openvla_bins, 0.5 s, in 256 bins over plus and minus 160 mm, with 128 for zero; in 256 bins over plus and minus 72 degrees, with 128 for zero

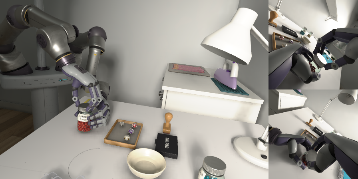R -175 53 676, -10 95 31, 97 16 -16, 41, tips 15 23 136, 25 79 138, 5 81 138, -14 75 134. L -181 99 685, -55 39 -73, -83 -26 49, 48, tips 17 -19 137, 25 -83 138, 5 -84 138, -15 -86 134. Camera 374, 9 -95 -31

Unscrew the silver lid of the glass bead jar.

128 128 128 129 114 123 61 128 125 130 128 129 129 128 129 129 128 128 128 128 128 128 128 128 128 79 128 128 128 128 128 128 128 128 128 128 128 128
